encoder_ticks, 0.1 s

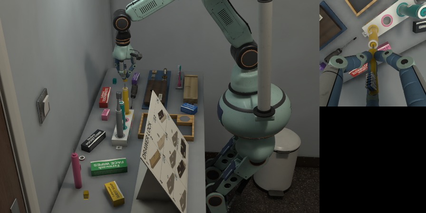R joints -11 22 90 -2 61 -14, 503 95 232, -1 0 -100, 90 43 -1, 6, tips 0 -10 146, 9 6 147, -10 5 147. Torso joints 287. Base. Camera 226 1716 1099, 6 -84 -53, -100 -8 0
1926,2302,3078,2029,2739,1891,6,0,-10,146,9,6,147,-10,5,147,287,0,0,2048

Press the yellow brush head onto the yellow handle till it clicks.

1926,2304,3082,2032,2732,1890,0,0,1,140,-7,-3,137,9,-4,135,288,0,0,2048
